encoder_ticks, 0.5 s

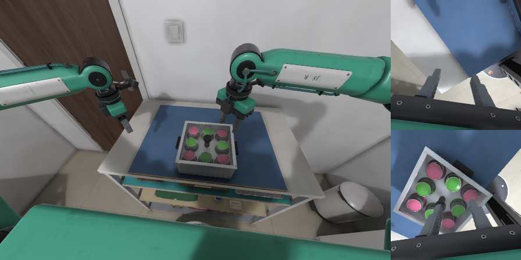R joints 105 31 -90 114 -75 92 -51, 475 -72 236, 0 0 -100, -71 -71 0, 50. L joints 115 67 -108 122 101 -89 8, 469 326 194, 0 -1 -100, -71 -71 0, 56. Torso joints 657. Base. Camera 134 10 567, 67 7 -74, 11 -99 0
3240,2402,1029,3350,1194,3093,1465,50,3360,2815,816,3441,3195,1038,2142,56,657,0,0,2048

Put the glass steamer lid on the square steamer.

3242,2510,1037,3409,1199,3113,1420,50,3360,2816,815,3440,3194,1038,2141,56,657,0,0,2048
